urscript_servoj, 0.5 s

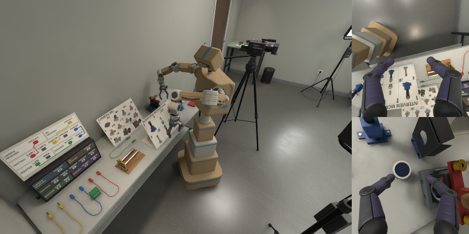R joints 77 56 -108 50 -68 45 55, 357 -446 965, -5 55 -83, 87 43 24, 69, tips 0 -43 146, 0 43 147. L joints 135 43 -133 93 -80 30 -15, 398 395 1198, 0 0 -100, 83 55 0, 73, tips 0 45 146, 0 -45 147. Torso joints 651. Base. Camera 558 1231 2033, -15 -76 -63, -98 20 0
servoj([1.3437, 0.9829, -1.8815, 0.8770, -1.1882, 0.7928, 0.9580]) # right
rq_move(115) # right
set_thumb([0.000, -0.043, 0.146]) # right
set_index([0.000, 0.043, 0.147]) # right
servoj([2.3572, 0.7512, -2.3161, 1.6292, -1.3876, 0.5294, -0.2666]) # left
rq_move(106) # left
set_thumb([0.000, 0.045, 0.146]) # left
set_index([0.000, -0.045, 0.147]) # left
set_torso([0.651])
set_base([0.000, 0.000, 0.0000])

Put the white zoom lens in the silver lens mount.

servoj([1.0680, 0.7533, -2.1205, 0.3938, -0.9040, 1.3553, 1.3792]) # right
set_thumb([0.000, -0.044, 0.146]) # right
set_index([0.000, 0.042, 0.146]) # right
servoj([2.3590, 0.7511, -2.3160, 1.6300, -1.3892, 0.5303, -0.2666]) # left
set_base([0.000, 0.000, -0.0003])
